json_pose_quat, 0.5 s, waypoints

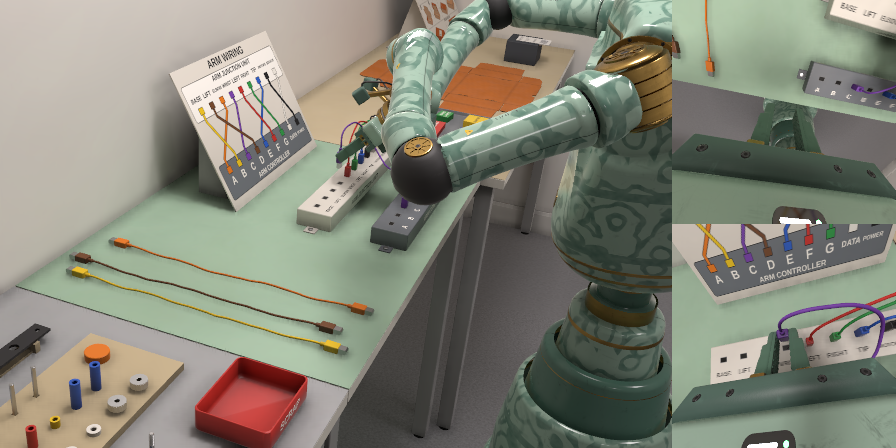R 594 -77 102, 70 0 -71, 0 -100 0, 15. L 410 139 180, -1 -1 -100, -1 -100 1, 27. Base. Camera 79 1402 729, 30 -84 -45, -93 -37 7
{"right": {"position": [0.594, -0.077, 0.102], "rotation": [0.000, 0.925, -0.001, 0.380], "gripper": 0.015}, "left": {"position": [0.410, 0.139, 0.180], "rotation": [0.005, 1.000, -0.006, -0.006], "gripper": 0.027}, "base": [0.000, 0.000, 0.000]}

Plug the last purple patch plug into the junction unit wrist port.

{"right": {"position": [0.594, -0.078, 0.088], "rotation": [-0.001, 0.925, 0.000, 0.381], "gripper": 0.000}}
